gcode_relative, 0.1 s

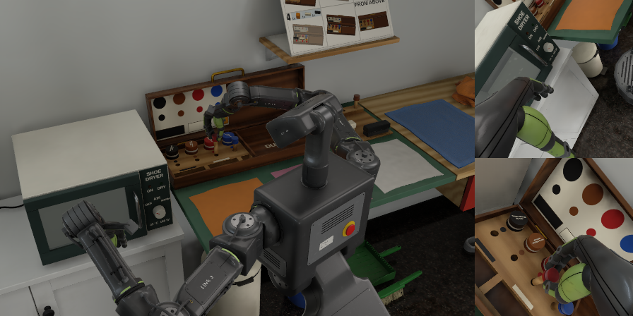R 554 -79 109, -1 0 -100, 100 9 -1, 16, tips 15 30 124, 24 59 125, 6 61 126, -10 43 56, -22 42 51. L 236 473 122, -7 6 -100, -70 71 9, 96, tips 15 12 123, 21 -106 124, 4 -106 125, -13 -107 122, -28 -104 102. Base. Camera -673 814 1056, 64 -52 -57, -63 -78 0

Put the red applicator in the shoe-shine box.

T1 G91 G1 X0.2 Y-0.2 Z-1.2 A0.0 B0.0 C0.0 S0.9
